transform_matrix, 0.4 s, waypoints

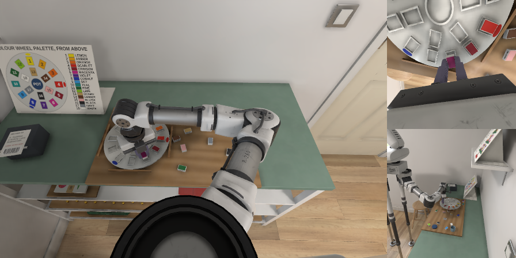R 606 136 60, 0 1 -100, 37 -93 0, 18. Base. Head -7 53. Camera 244 -9 668, 60 -7 -80, -12 -99 0
matrix: 0.928 0.374 0.001 0.606 0.374 -0.928 0.005 0.136 0.003 -0.005 -1.000 0.060; gripper: 0.018
base: 0.000 0.000 0.000
head: -0.121 0.926

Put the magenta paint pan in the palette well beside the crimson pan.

matrix: 0.927 0.375 0.001 0.606 0.375 -0.927 0.005 0.135 0.003 -0.005 -1.000 0.044; gripper: 0.000
